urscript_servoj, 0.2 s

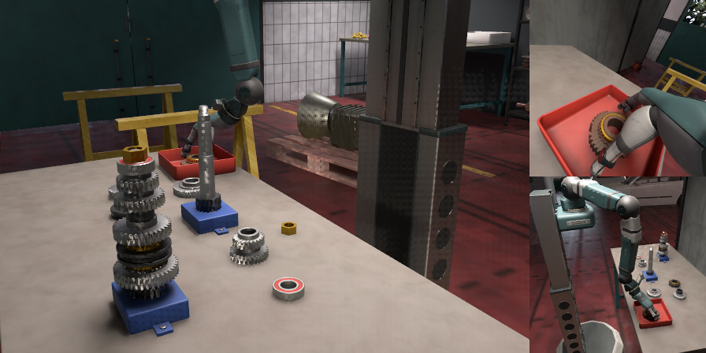R joints 53 95 95 -53 36, 358 -347 812, 39 6 -92, 15 -99 0, 96, tips 15 -13 123, 21 104 125, 4 108 125. Torso joints 936. Base. Camera 983 873 1201, -54 -78 -31, -82 58 -2
servoj([0.9304, 1.6581, 1.6557, -0.9225, 0.6239])
rq_move(0)
set_thumb([0.015, -0.013, 0.123])
set_index([0.021, 0.104, 0.125])
set_middle([0.004, 0.108, 0.125])
set_torso([0.936])
set_base([0.000, 0.000, 0.0000])

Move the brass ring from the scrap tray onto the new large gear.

servoj([0.9267, 1.6267, 1.6672, -0.8694, 0.5254])
set_thumb([0.015, -0.013, 0.124])
set_index([0.021, 0.106, 0.124])
set_middle([0.004, 0.107, 0.125])
set_base([0.000, 0.000, 0.0003])
